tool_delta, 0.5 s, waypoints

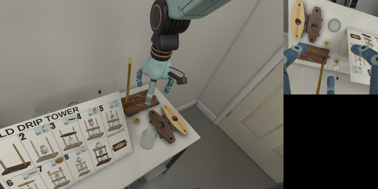R 80 356 355, 0 100 0, -96 0 -28, 99, tips 0 -62 147, 48 28 147, -48 28 147. Base. Camera 657, 9 72 68, 99 -13 0

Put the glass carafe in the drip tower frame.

R548487612500500526472t500517500i487493500m513493500 B500500500
